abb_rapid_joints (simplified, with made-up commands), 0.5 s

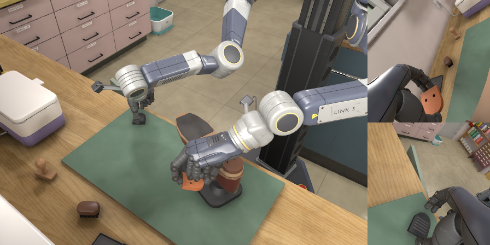R joints -25 67 57 43 -83 -112 116, 548 -239 43, 1 0 -100, -69 -72 -1, 54, tips 15 12 124, 23 81 126, 6 82 125, -10 40 66, -21 39 60. L joints 39 94 -98 76 88 -30 -3, 669 132 160, 32 -4 -95, -72 64 -27, 46, tips 15 -15 124, 23 -75 126, 7 -77 125, -10 -41 59, -22 -41 54. Torso joints 553. Base. Camera 969 412 718, -51 -52 -69, -72 69 0
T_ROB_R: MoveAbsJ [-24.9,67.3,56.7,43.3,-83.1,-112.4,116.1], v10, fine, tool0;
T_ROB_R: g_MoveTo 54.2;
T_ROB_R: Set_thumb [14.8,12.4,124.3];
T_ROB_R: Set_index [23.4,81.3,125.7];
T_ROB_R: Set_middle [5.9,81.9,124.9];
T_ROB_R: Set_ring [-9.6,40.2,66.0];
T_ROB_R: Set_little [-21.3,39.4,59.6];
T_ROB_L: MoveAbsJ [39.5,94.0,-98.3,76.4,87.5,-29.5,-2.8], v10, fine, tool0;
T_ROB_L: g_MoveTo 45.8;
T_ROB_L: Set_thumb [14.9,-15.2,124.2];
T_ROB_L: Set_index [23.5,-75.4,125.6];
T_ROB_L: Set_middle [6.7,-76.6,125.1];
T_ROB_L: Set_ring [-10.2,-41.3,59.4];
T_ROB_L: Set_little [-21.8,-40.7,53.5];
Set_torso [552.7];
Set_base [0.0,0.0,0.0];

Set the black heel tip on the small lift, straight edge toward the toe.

T_ROB_R: MoveAbsJ [-24.8,67.1,56.3,43.3,-82.6,-112.5,116.2], v10, fine, tool0;
T_ROB_R: g_MoveTo 54.5;
T_ROB_R: Set_thumb [14.9,12.1,124.3];
T_ROB_R: Set_index [23.2,81.5,125.7];
T_ROB_R: Set_middle [5.9,82.2,124.9];
T_ROB_R: Set_ring [-9.6,40.2,66.1];
T_ROB_R: Set_little [-20.2,39.2,58.9];
T_ROB_L: MoveAbsJ [32.8,92.3,-83.6,56.4,115.8,-63.5,-56.5], v200, fine, tool0;
T_ROB_L: g_MoveTo 30.6;
T_ROB_L: Set_thumb [14.9,-21.5,124.3];
T_ROB_L: Set_index [23.6,-70.9,124.6];
T_ROB_L: Set_middle [6.5,-73.7,124.2];
T_ROB_L: Set_ring [-10.3,-41.4,59.5];
T_ROB_L: Set_little [-21.4,-40.7,53.5];
Set_torso [553.7];
Set_base [0.0,-0.1,0.0];
